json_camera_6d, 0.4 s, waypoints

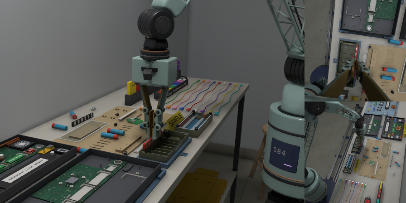R 3 97 1141, -2 96 28, -92 -13 38, 5. Base. Camera 1299, 2 -96 -28
{"arm": {"position": [0.003, 0.097, 1.141], "rotation": [-0.398, 0.248, -0.883, -0.917, -0.131, 0.377], "gripper": 0.005}, "base": [0.000, 0.000, 0.000]}

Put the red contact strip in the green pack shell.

{"arm": {"position": [0.003, 0.100, 1.144], "rotation": [-0.400, 0.247, -0.882, -0.916, -0.133, 0.378], "gripper": 0.000}, "base": [0.000, 0.000, 0.000]}
